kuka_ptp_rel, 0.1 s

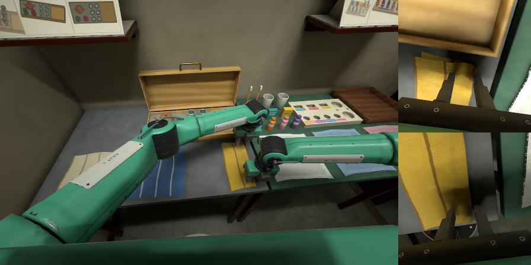R joints 79 59 -109 131 -113 71 -105, 388 -240 25, 0 3 -100, 3 -100 -3, 35. L joints 70 -20 -86 48 -111 87 -110, 570 -234 25, -1 4 -100, 3 -100 -4, 35. Torso joints 634. Base. Head -3 49. Camera 131 -6 624, 66 -3 -75, -5 -100 0

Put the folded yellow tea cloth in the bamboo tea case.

R: PTP_REL {A1 0.81, A2 0.51, A3 0.61, A4 0.63, A5 1.16, A6 0.72, A7 -0.27}
L: PTP_REL {A1 0.67, A2 0.12, A3 0.33, A4 0.63, A5 0.39, A6 0.68, A7 0.34}
